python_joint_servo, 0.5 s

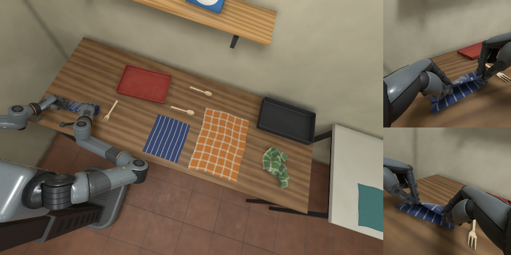R joints 32 52 -74 124 -10 -53 104, 479 8 74, 18 43 -88, 97 5 23, 0, tips 16 40 124, 24 50 125, 6 48 125, -14 43 56. L joints 28 77 -73 128 -19 -36 120, 481 116 77, 22 -42 -88, -97 2 -26, 0, tips 16 -38 125, 24 -50 125, 6 -48 125, -14 -43 56. Torso joints 707. Base. Camera 160 -585 1146, 35 -2 -94, 24 -96 11
right.servo_j([0.556, 0.906, -1.286, 2.169, -0.169, -0.932, 1.823])
right.gripper.move(0.000)
right.move_thumb(0.016, 0.040, 0.124)
right.move_index(0.024, 0.050, 0.125)
right.move_middle(0.006, 0.048, 0.125)
right.move_ring(-0.014, 0.043, 0.056)
left.servo_j([0.491, 1.349, -1.271, 2.242, -0.333, -0.630, 2.091])
left.gripper.move(0.000)
left.move_thumb(0.016, -0.038, 0.125)
left.move_index(0.024, -0.050, 0.125)
left.move_middle(0.006, -0.048, 0.125)
left.move_ring(-0.014, -0.043, 0.056)
torso.move(0.707)
base.move(0.000, 0.000, 0.000)

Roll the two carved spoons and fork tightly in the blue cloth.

right.servo_j([0.522, 0.920, -1.301, 2.199, -0.293, -0.946, 1.860])
right.move_thumb(0.018, 0.059, 0.118)
right.move_index(0.023, 0.041, 0.121)
right.move_middle(0.006, 0.040, 0.121)
right.move_ring(-0.013, 0.043, 0.056)
left.servo_j([0.410, 1.358, -1.237, 2.272, -0.482, -0.658, 2.147])
left.move_thumb(0.019, -0.061, 0.117)
left.move_index(0.023, -0.040, 0.121)
left.move_middle(0.006, -0.040, 0.120)
left.move_ring(-0.013, -0.043, 0.056)
